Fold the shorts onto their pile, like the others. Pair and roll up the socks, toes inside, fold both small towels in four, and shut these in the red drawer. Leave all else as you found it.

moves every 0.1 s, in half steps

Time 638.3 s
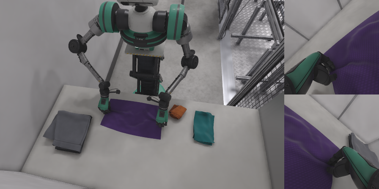C560 R416773372500600499475499403005t515533626i521553626m504554626r487548622l472552609e374690458 L510772346500600499523501597014t515471625i521442625m504442625r488444621l473440609e568721438

Rm500494500 Lt500494500i500505500m500504500r500504500l500505500
Rm500494500l500498500 Lt501493500i500505500m500504500r500505500l500505500
R498506500t501513497i500495499m500499499 Lt501493499i500506499m500505500r500505500l500505500
Rt503528490i499488495m501496496 Lt501498499i500506499m500505500r500505500l500506500
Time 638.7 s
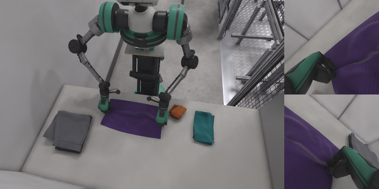C560 R415773372500600499475499403001t515532625i521549625m504549626r488547622l472549609e374690458 L510772346500600499523501597005t514466625i521446626m504447625r488449622l473446609e568721438

R498508500t505541481i497480490m501492494 L502510500i500506499m500505500l500505500
Rt505543478i496479489m501490494 Lm500505500r500502500
R498508500 Lt501489498i499504498m500501499
Rt505542478m501489494 Lt503474491i498512495m501504497
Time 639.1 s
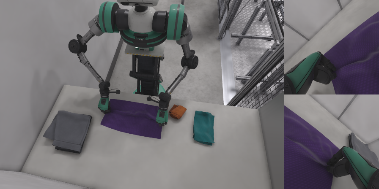C560 R416773372500600499475499403000t515535625i522549625m505551625r487548623l472549609e374690458 L510772345500600499523501597002t514467625i521450626m504452625r488453622l472451609e568721437

Ri496478488 Lt505461482i498519491m501508495
Lt507460479i498521489m501510494
Lt508462480i498522489
Lm502511494
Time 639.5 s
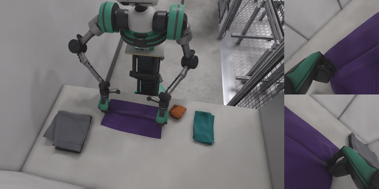C560 R415773372500600499475499403000t515536625i522550625m509551625r487548623l472549609e374690458 L510772346500600499523501597000t511461623i521450625m503450625r488453622l472451609e568721438

L502510500m502512494
Lt509464480
L500512502
hold
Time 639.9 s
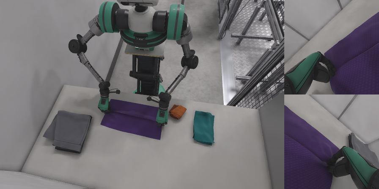C560 R415773372500600499475499403000t515536625i522550625m509551625r487548623l472549609e374690458 L511772346500600498523502597000t512460623i522452625m508448626r488453622l472451609e568721438

L500510502
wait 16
R498502498 L500504502
R498494498 L500496502
R497482496 L500486500
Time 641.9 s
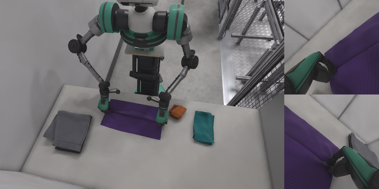C560 R415772372500600499475499403000t515536625i522550625m509551625r487548623l472549609e374690459 L511771346500600499523501597000t513460623i521457623m509448626r488453622l472451609e569721438

R497472496502500500500 L500476500
R497468496 L502468500t507465481
R498468498 L502468500i498512493
R500470498 L502470500
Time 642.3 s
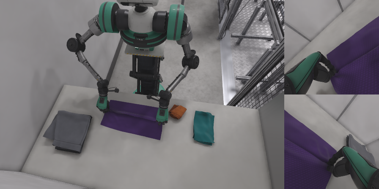C560 R415767371500600500475500403000t515536625i522550625m509551625r487548623l472549609e372688459 L511765346500600499523501597000t512459623i520458622m509448626r488453622l472451609e570720437

R500474498 L500474500
R500480498502500502500 L500482500i498512493
R498488498 L500488498
R500494498500500500500 L500492498
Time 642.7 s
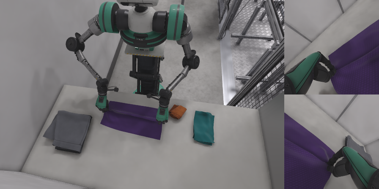C560 R415762371500600501475501403000t515536625i522550625m509551625r487548623l472549609e372686459 L511761346500600499523501597000t512459623i521458622m509447626r488453622l472451609e570720436

L500496500
hold
hold
hold
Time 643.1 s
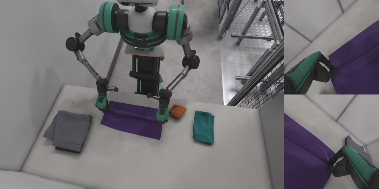C560 R415762371500600500475500403000t515536625i522550625m509551625r487548623l472549609e371686459 L511761346500600499523501597000t512459623i521458622m509447626r488453622l472451609e570720436

hold
hold
L500502500
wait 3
R500488500 L500490500
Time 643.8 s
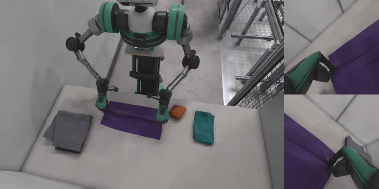C560 R415762371500600500475500403000t515536625i522550625m509551625r487548623l472549609e371686459 L511761346500600499523501597000t512459623i521458622m509447626r488453622l472451609e570720436

R500478498498500500500 L500478500498500502500
R498464492496498501500 L500464498
R498458490496498501500 L499458496496498501500
R497454486496498501500 L499454494
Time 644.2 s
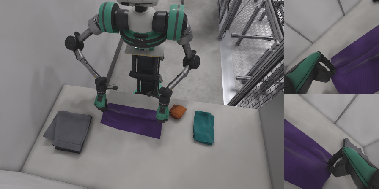C560 R414756369500600498476498403000t515536625i522550625m509551625r487548623l472549609e370684459 L511755345499600498523503597000t512459623i521458622m509447626r488453622l472451609e571719436

R495454485496498501500 L498454492496498501500
R494454481496498501500 L500454492
R496454480494498501500 L500454490496498501500
R496456478494498501500 L498456488494498501500
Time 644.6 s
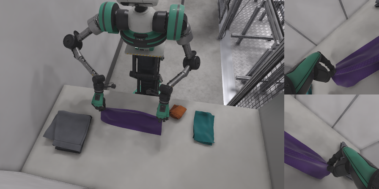C560 R413746366499600495477495403000t516536625i522550625m509551625r487548623l472549609e369681459 L510746343498600495521505598000t512459623i521458622m509447626r488453622l472451609e571719433

R495458474492498502500e496484491 L497458484494498501500
R495462473492498502500 L496460480492500502500
R492462471492496502500 L497460476492500502500
R492466471494496501500 L497466476494498501500
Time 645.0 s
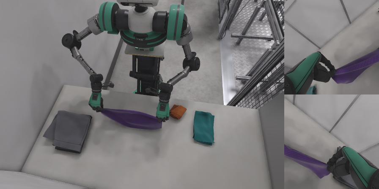C560 R412738360498599490479489403000t516536625i522550625m509551625r487548623l472549609e369679457 L510737339497599490521510597000t512459623i521458622m509447626r488453622l472451609e570718430

R493472475494498501500 L496470478494498501500
R496480480 L497478482
R499486486496500501500 L497484486496500501500
hold
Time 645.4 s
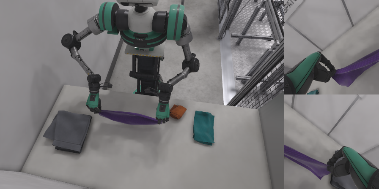C560 R411734355497599487480486403000t516536625i522550625m509551625r487548623l472549609e369678456 L509732335497599487520513597000t512459623i520458622m509447626r488453622l472451609e568717426

R500498498
hold
hold
hold
